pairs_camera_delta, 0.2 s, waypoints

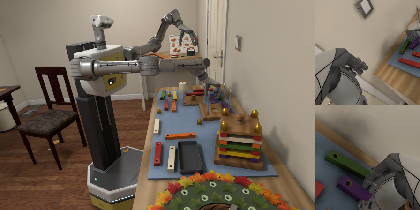R 358 -53 1313, 8 91 42, 99 -3 -14, 20, tips 16 32 134, 24 68 135, 7 68 135, -12 66 132. L 225 -464 1541, 8 91 42, -88 -13 46, 104, tips 9 10 133, 25 -112 135, 7 -113 135, -11 -113 131. Base. Camera 558, -8 -91 -42

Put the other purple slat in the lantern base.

R: position x=+0 y=-1 z=-1 grip=-16 thumb thumb_x=+2 thumb_y=+22 thumb_z=-7 index index_x=-1 index_y=-11 index_z=-4 middle middle_x=+0 middle_y=-6 middle_z=-3 ring ring_x=+0 ring_y=-4 ring_z=-1 | L: position x=+0 y=+0 z=+0 | base forward=+0 left=+0 turn_left=+0.0
